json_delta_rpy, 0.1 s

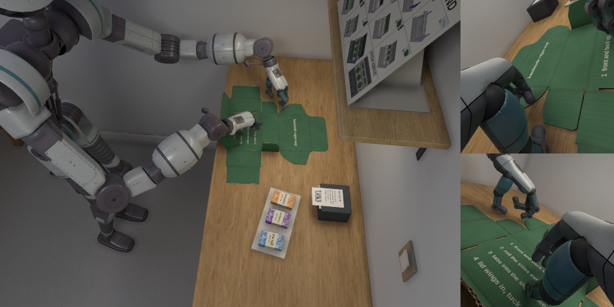R 680 239 891, 11 34 -93, 74 59 31, 34, tips 21 32 153, 30 86 155, 6 86 154. L 766 456 875, 9 -7 -99, -79 60 -11, 25, tips 24 -27 133, 25 -90 135, 9 -54 93. Base. Camera 916 -831 2220, -16 56 -81, 96 28 0

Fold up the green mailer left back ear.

{"right": {"grip": 0.35}, "left": {"position": {"x": -0.4, "y": 0.3, "z": -2.7}}}
